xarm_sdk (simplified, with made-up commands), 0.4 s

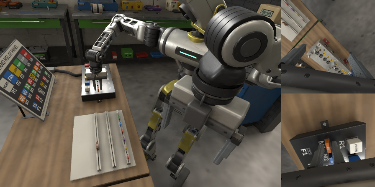R 252 -439 48, -1 0 -100, 83 -55 0, 22. L 464 192 368, 0 0 -100, 0 100 0, 110. Base. Camera 695 229 634, -62 -48 -62, -65 75 8
right.set_servo_cartesian([252.0, -438.6, 48.0, -179.7, 0.2, 56.4])
right.set_gripper_position(170)
left.set_servo_cartesian([464.3, 191.7, 368.1, -180.0, 0.0, 180.0])
left.set_gripper_position(850)
base.move(0.0, 0.0, 0.0)

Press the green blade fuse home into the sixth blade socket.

right.set_servo_cartesian([261.0, -400.7, 87.0, -179.8, 0.2, 56.4])
right.set_gripper_position(147)
left.set_servo_cartesian([464.1, 191.9, 368.0, -180.0, 0.0, 180.0])
